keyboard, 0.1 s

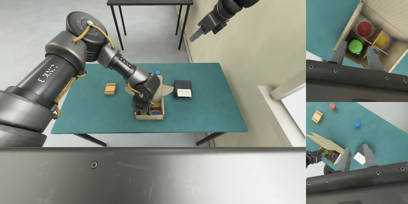R 186 290 494, -36 87 35, 70 -1 72, 30. L -63 610 310, -10 95 28, 94 0 35, 48. Base. Head 0 60. Camera 713, 0 87 50, 100 0 0

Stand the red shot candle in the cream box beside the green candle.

L> a12 r17 w6 i1
